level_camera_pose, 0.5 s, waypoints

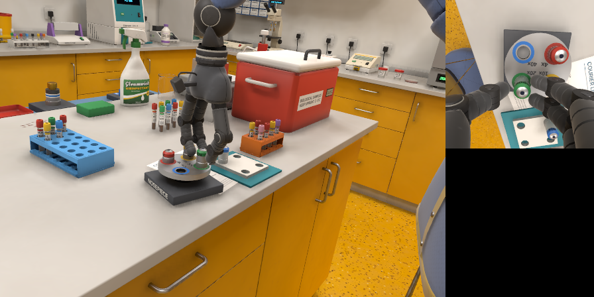R -10 285 724, 1 100 0, -60 0 80, 28, tips 0 -26 176, 15 24 178, -15 24 178. Base. Camera 380, 4 36 93, 99 -10 0
R498571431501600500440500580028t500500500i500500500m500500500 B500500500

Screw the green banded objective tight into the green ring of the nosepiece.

R498572431501600500440500580018t500505500i500494500m500496500
